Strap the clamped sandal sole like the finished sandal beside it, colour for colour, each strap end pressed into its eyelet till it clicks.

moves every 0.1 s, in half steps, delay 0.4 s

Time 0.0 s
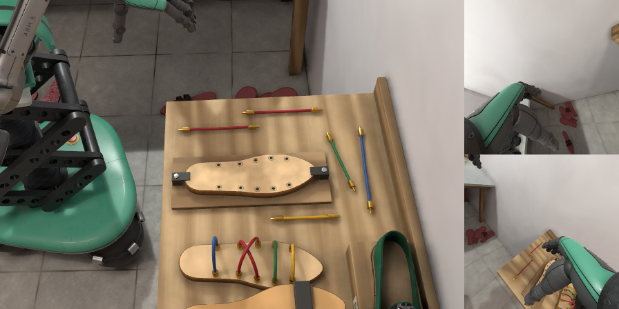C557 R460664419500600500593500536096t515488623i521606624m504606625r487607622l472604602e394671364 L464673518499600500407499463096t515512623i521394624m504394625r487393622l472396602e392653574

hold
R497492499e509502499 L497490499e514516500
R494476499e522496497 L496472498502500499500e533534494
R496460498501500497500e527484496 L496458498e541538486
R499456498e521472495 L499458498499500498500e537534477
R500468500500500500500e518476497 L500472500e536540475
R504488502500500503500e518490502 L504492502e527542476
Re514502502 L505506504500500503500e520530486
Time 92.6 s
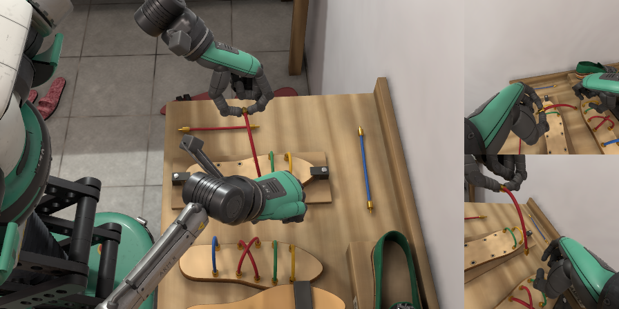C557 R508706357503600508588493546007t517531607i518564608m506544574r490540567l479539560e434657274 L498688390514587453403501475001t518466606i519444607m506456565r490458557l478459552e440665485

L500500500
R498500502
hold
hold
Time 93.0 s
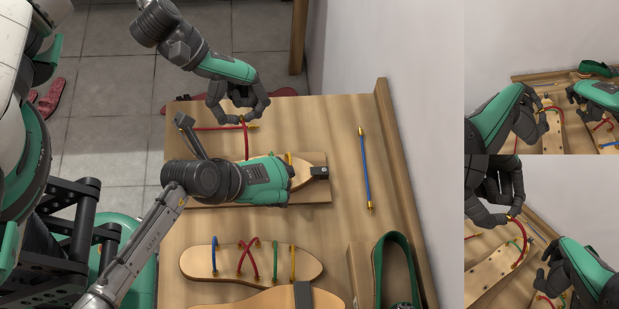C557 R505706365507598516594488531007t517531607i518564608m506544574r490540567l479539560e435655277 L497690389514587453404500472001t518466606i519444607m506456565r490458557l478459552e440665485

hold
hold
hold
hold
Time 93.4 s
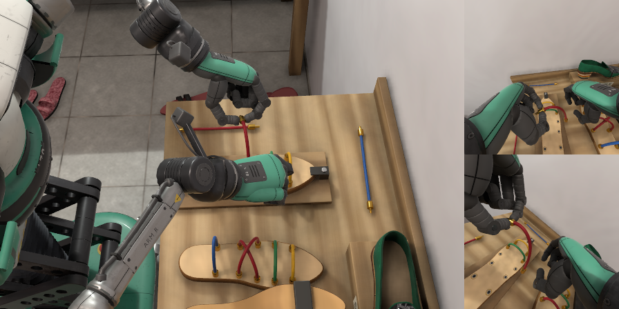C557 R505706366508598517595487530007t517531607i518564608m506544574r490540567l479539560e435655277 L497690389514587453404500472001t518466606i519444607m506456565r490458557l478459552e440665485

hold
hold
hold
R494500502498502502500
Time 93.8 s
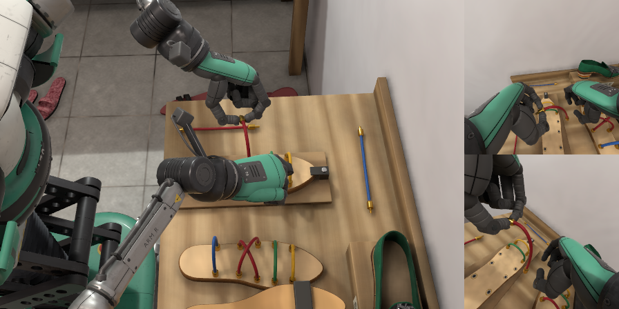C557 R505706366508598517595488530007t517531607i518564608m506544574r490540567l479539560e435655277 L497690389514587453404500472001t518466606i519444607m506456565r490458557l478459552e440665485

R490502504498502504500
R484504508498502504500
R482508512498502504500
R486510514500500504500
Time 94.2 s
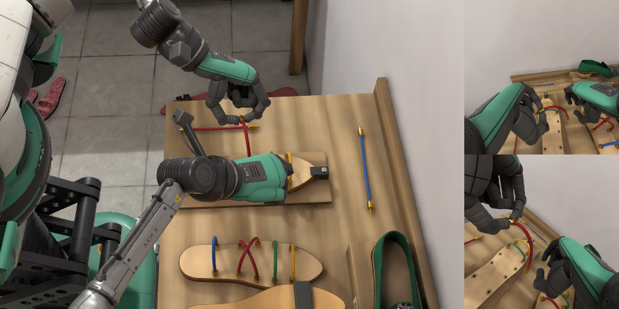C557 R505707366507598517595488529007t517531607i518564608m506544574r490540567l479539560e435655277 L497690389514587453404500472001t518466606i519444607m506456565r490458557l478459552e440665485

R490512516
R496510514
R498506512
R498502506
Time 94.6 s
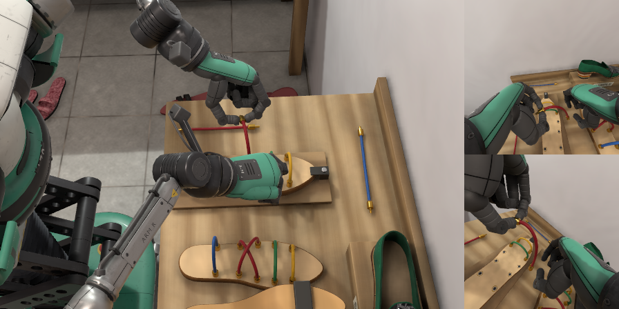C557 R502708367505599516596491528007t517531607i518564608m506544574r490540567l479539560e436654278 L497690389514587453404500472001t518466606i519444607m506456565r490458557l478459552e440665485

hold
hold
R500500500
hold
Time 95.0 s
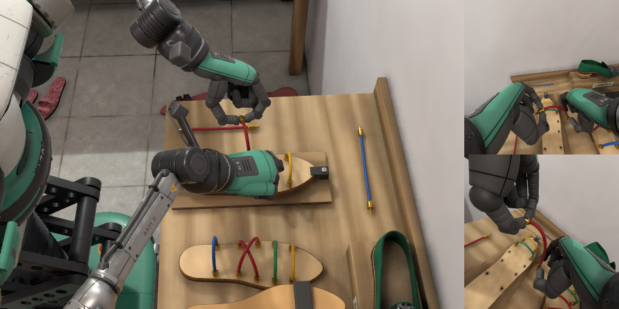C557 R501710370504599516595491529007t517531607i518564608m506544574r490540567l479539560e437654279 L497690389514587453404500472001t518466606i519444607m506456565r490458557l478459552e440665485

Rt501504500i501495500
hold
Rt500503500i501494500
Rt500502500i501494500
Ri500494500
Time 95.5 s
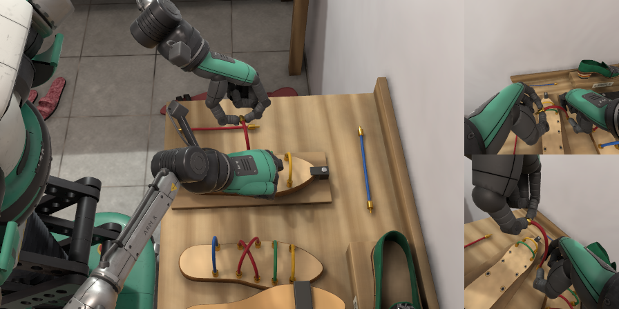C557 R501710370504599516595491529004t518533607i518561608m506544574r490540567l479539560e437654279 L497690389514587453404500472001t518466606i519444607m506456565r490458557l478459552e440665485

Rt500502500i500494500
Rt500502500i501494499
Rt500504499i501494498
Rt500500499i500498498
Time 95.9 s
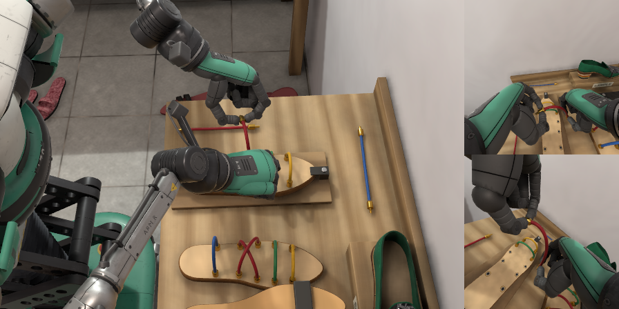C557 R501710370504599516595491529000t518536607i519555609m506544574r490540567l479539560e437654279 L497690389514587453404500472001t518466606i519444607m506456565r490458557l478459552e440665485

Rt500504497i501495496m500500499r500501499l500500499
Rt500505497i501494496m500500497r500500497l500500498
Rl501500497
Rt500505498i501494497m500500497r500500497
